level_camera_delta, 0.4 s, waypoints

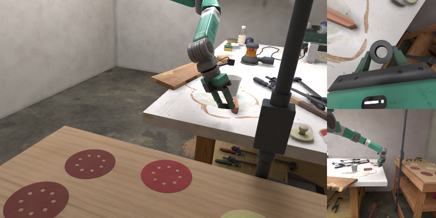R 251 404 940, 50 86 -9, 40 -32 -86, 60. Base. Camera 1325, 2 42 91, 100 -5 0

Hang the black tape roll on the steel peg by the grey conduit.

R516492500489502502491
